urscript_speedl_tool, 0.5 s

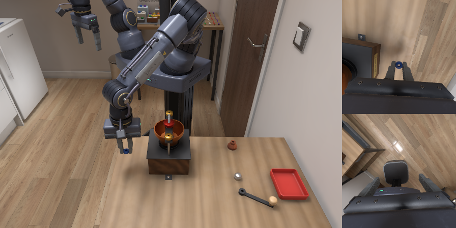R -341 372 971, 0 100 0, -79 0 61, 110. L -152 590 574, 0 100 0, -100 0 -8, 19. Base. Camera 1500, 0 61 80, 100 0 0

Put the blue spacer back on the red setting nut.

speedl(in_tool([-0.001, 0.000, 0.000, 0.00, 0.00, 0.00]), a=5) # right
rq_move(0) # right
speedl(in_tool([-0.023, -0.179, -0.243, 0.00, 0.01, -0.60]), a=5) # left
rq_move(232) # left
set_base([0.000, 0.000, 0.000])
